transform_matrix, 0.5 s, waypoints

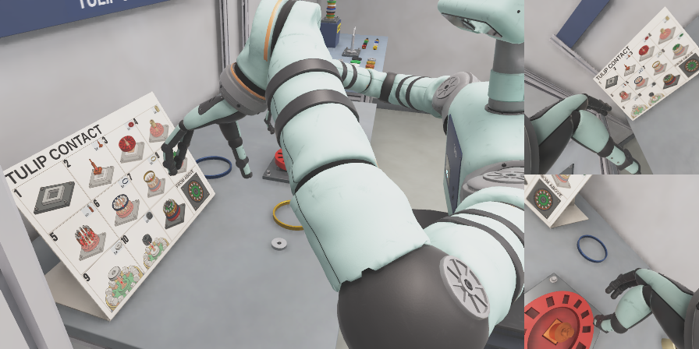R 516 -303 108, -13 3 -99, 99 -6 -13, 38, tips 13 14 104, 20 64 105, 5 64 105. L 466 278 305, 1 0 -100, -99 -14 -1, 81, tips 13 10 103, 18 -89 104, 3 -89 105. Base. Camera 266 685 563, 25 -82 -51, -95 -30 1
right matrix: 0.063 0.990 -0.127 0.516 0.998 -0.060 0.032 -0.303 0.024 -0.129 -0.991 0.108; gripper: 0.038; thumb: 0.013 0.014 0.104; index: 0.020 0.064 0.105; middle: 0.005 0.064 0.105
left matrix: 0.138 -0.990 0.005 0.466 -0.990 -0.138 0.000 0.278 0.001 -0.005 -1.000 0.305; gripper: 0.081; thumb: 0.013 0.010 0.103; index: 0.018 -0.089 0.104; middle: 0.003 -0.089 0.105
base: 0.000 0.000 0.000

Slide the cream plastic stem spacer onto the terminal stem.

right matrix: 0.182 0.982 -0.053 0.566 0.983 -0.181 0.019 -0.499 0.009 -0.055 -0.998 0.106; gripper: 0.039; thumb: 0.013 0.013 0.104
left matrix: 0.138 -0.990 0.005 0.466 -0.990 -0.138 0.001 0.277 0.000 -0.005 -1.000 0.305
